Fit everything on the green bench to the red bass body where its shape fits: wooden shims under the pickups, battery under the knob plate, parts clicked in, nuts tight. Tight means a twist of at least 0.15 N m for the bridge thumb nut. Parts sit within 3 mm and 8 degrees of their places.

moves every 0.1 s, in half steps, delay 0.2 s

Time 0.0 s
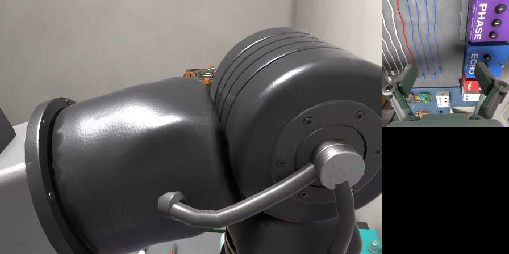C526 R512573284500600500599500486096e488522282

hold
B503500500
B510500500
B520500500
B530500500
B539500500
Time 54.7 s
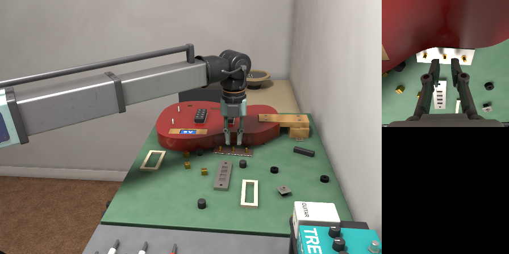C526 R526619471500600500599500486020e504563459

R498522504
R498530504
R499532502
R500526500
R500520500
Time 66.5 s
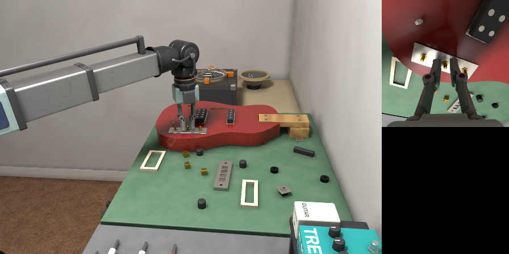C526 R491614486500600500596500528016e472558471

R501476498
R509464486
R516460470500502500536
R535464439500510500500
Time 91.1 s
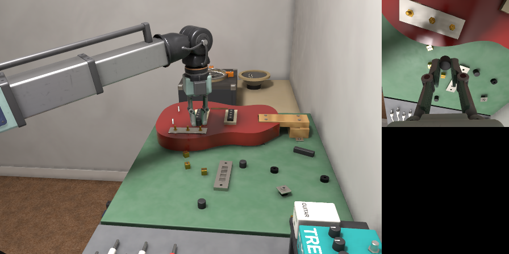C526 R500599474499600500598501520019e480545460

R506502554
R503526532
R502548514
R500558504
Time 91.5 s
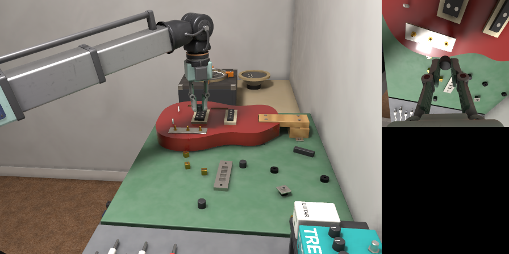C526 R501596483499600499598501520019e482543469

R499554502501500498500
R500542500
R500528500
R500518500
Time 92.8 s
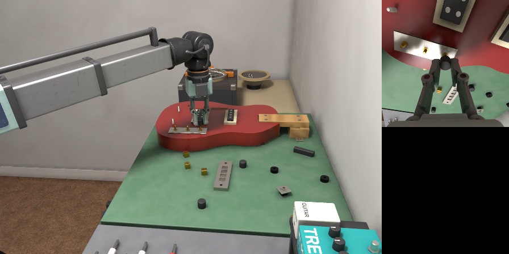C526 R502608484500600500598500520019e481553469

R500524500
R500526500
R500524500
R500524500
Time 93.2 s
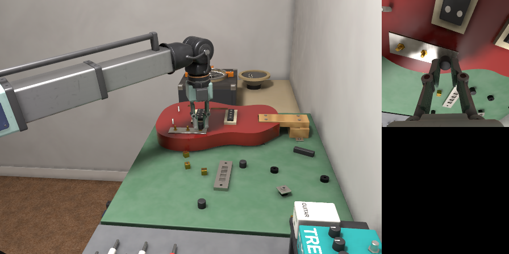C526 R502612484500600500598500520019e481556469

R500528500
R500528500
hold
hold
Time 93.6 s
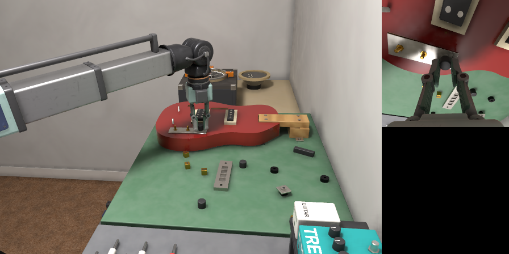C526 R502612484501600501598499520019e481557469

hold
R500524500497500501500
hold
R500522500
R500516500
R500508500
R500502500
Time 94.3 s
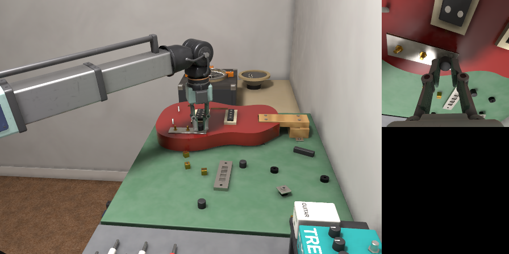C526 R502613484500600500598499519019e481557469

R500496500
hold
R500494500
hold
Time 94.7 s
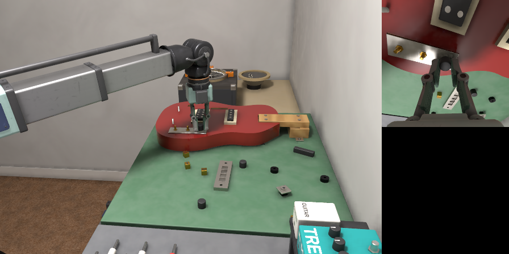C526 R502613484500600500598500519019e481557469

hold
R500496500
R500498500500500500510
hold
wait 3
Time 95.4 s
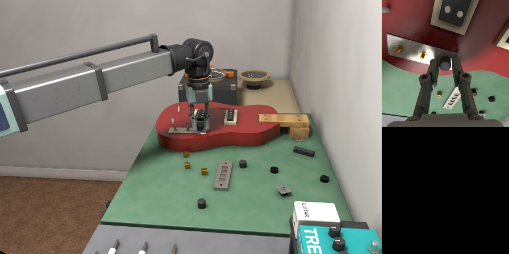C526 R502612484500600500598500519029e481557469

R500490500
R499478497
R500464487500498500500
R499460469499496502503
R498464437500490500500
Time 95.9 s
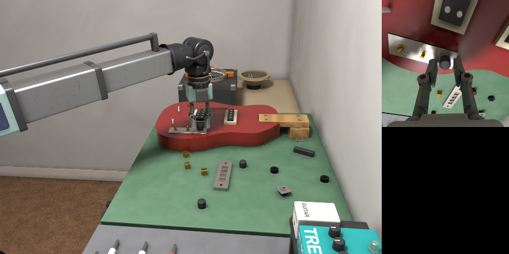C526 R502610484500600500598500519029e481554469

R498470404500484500500
R498482377500476500500
R497492364500472500500
R495502359500470500500
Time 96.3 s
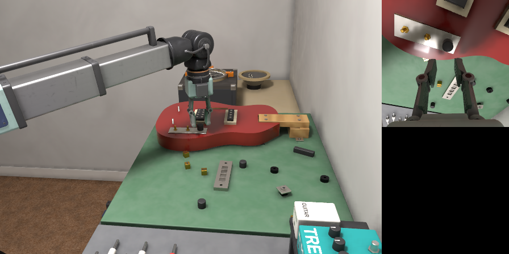C526 R501605473500600500597500525032e480550457

R496506357500468500500
R494512356500468500500
R497516355500468500500
R496520357498470499500
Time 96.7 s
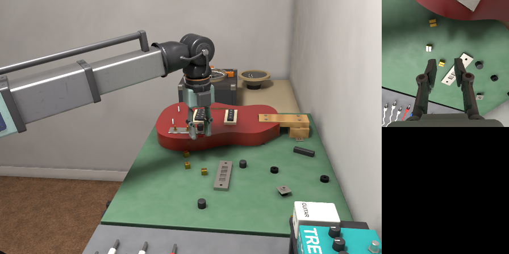C526 R501605451500600500591500541032e479551437

R496524357498470499500
R496530361497470501500
R497536370499472502500
R497542393500478500500
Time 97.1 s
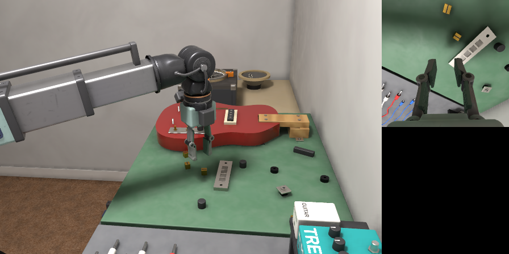C526 R500608428500600500583500556032e477554417

R499546418500486500500
R500544449498492499500
R498538475
R500526491
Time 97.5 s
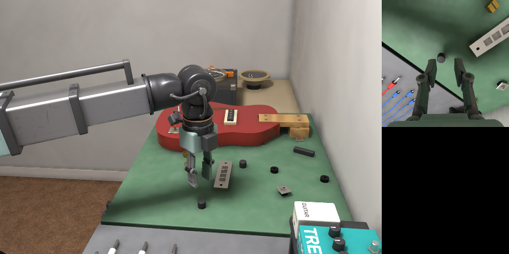C526 R500615411500600501576500565032e476560404

R499518497
hold
hold
hold
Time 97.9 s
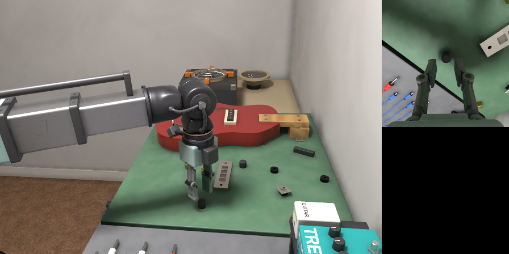C526 R500619409500600500575500566032e476563403

hold
R502508501
R504516502
R504526502
R502530501
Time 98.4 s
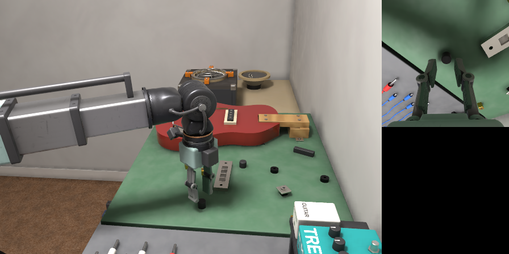C526 R500620409500600500575500566032e476564403

R500528500
R500524500
R500518500
R500512500
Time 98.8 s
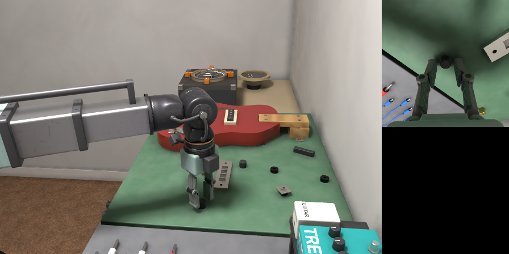C526 R500625409500600500575500566032e476567403

hold
hold
R500500500500500500468
hold
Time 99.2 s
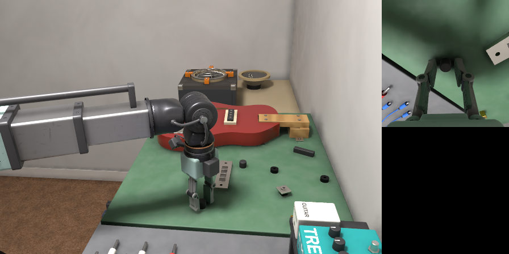C526 R500626409500600500575500566032e476569403

hold
hold
hold
hold
R500498500
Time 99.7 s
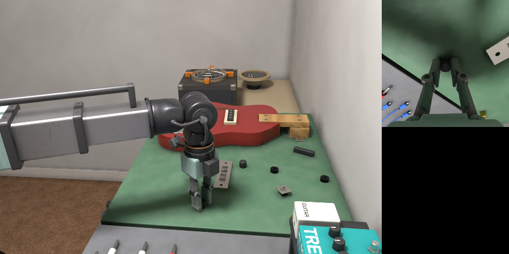C526 R500626409500600500575500566018e476569403

R500488500
R500472504
R495446520
R490426544
R482418576
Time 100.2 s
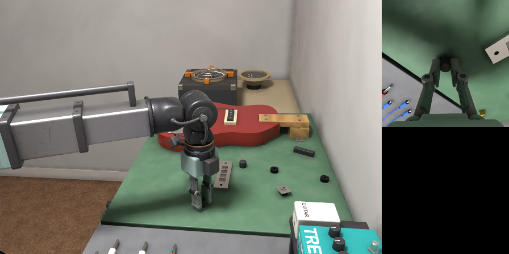C526 R500624410500600500575500566018e476566404

R476422604
R471434623
R468444635
R466454639
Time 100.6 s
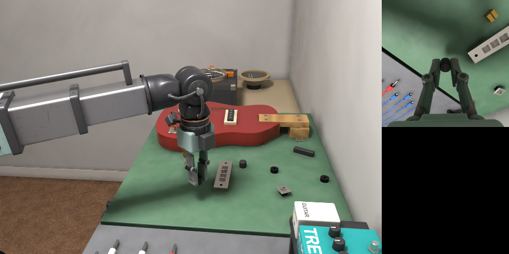C526 R497611422500600499575500566018e473555416

R464462642
R464468642
R465474645
R465478645
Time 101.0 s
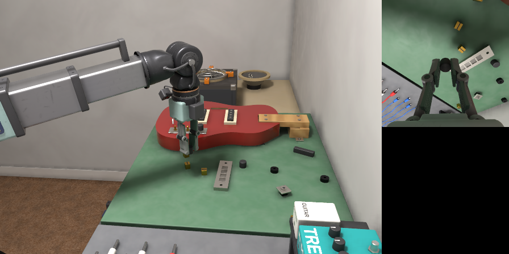C526 R492604444500600499575501566018e469549435

R465486647
R465492645
R466502639
R470514621
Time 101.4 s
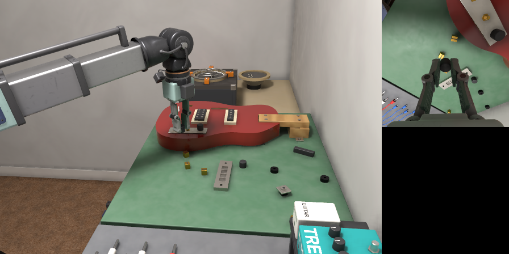C526 R487601467500600499575501566018e466547456

R477524595
R485530561
R492530532
R497526512
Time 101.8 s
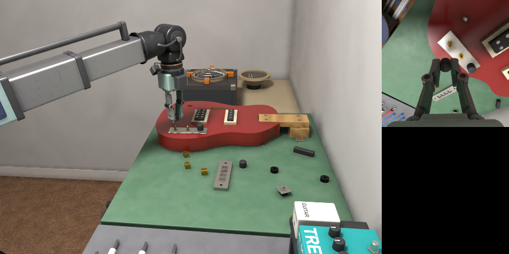C526 R482603485500600499575501566018e463549471

R499520502
hold
hold
hold
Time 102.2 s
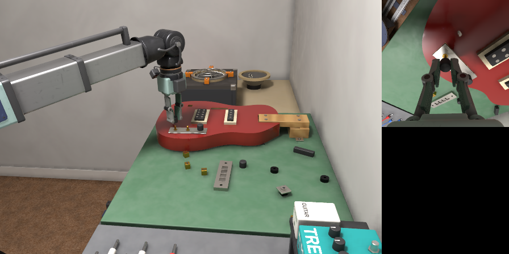C526 R482607488500600499575500566018e463552472

hold
R500506500
R500510500
R500516500
R500520500
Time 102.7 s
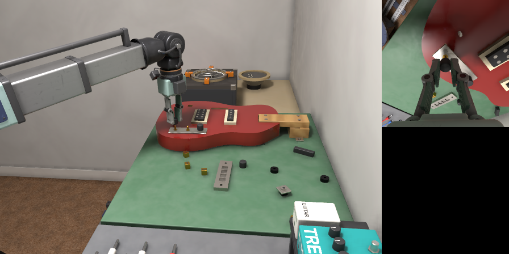C526 R482608488500600499575500566018e463553472

R500522500
R500524500
R500524500
R500524500
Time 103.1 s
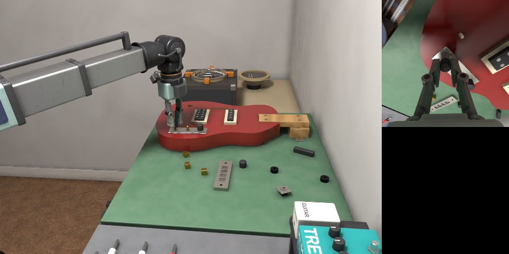C526 R482611488500600499575501566018e463556472

R500522500
R500526500
R500526500
R500526500500500500500
